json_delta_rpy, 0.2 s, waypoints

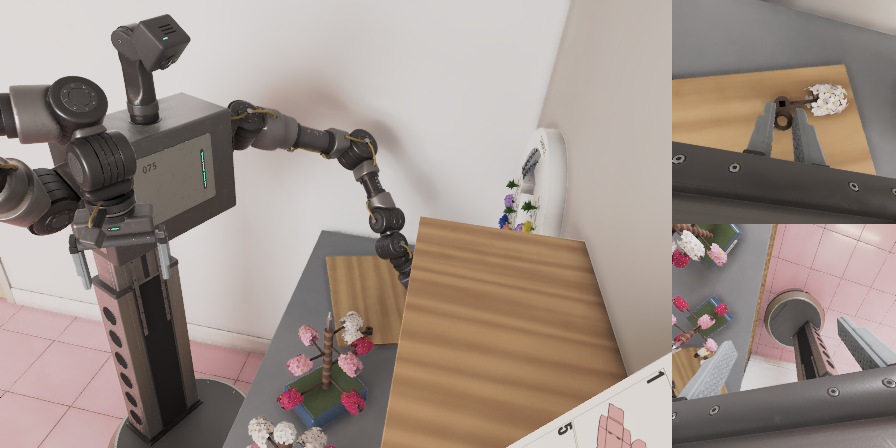R 362 -282 540, 0 0 -100, -60 -80 0, 110. L 570 532 66, 62 25 -74, 37 -93 0, 20. Base. Camera 1014 -626 1086, -48 69 -54, 80 60 5

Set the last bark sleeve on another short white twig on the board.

{"right": {"position": {"x": 0.2, "y": -0.2, "z": -0.4}, "rotation": {"roll": 0.0, "pitch": 0.0, "yaw": 0.2}}, "left": {"position": {"x": 12.2, "y": 5.4, "z": -6.9}, "grip": 0.16}}
